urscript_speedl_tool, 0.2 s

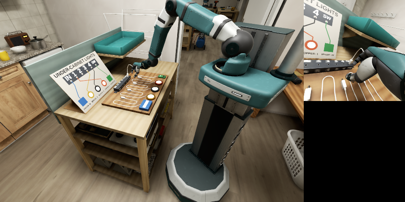R -155 532 1016, -43 90 8, -46 -30 84, 21, tips 15 22 125, 15 72 125, 7 44 74. Base. Camera 644, -1 62 78, 100 2 0

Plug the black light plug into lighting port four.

speedl(in_tool([-0.015, -0.034, 0.002, -0.10, 0.43, 0.51]), a=5)
rq_move(199)
set_thumb([0.000, 0.000, 0.000])
set_index([0.000, 0.000, 0.000])
set_middle([0.000, 0.000, 0.000])
set_base([0.000, 0.000, 0.00])
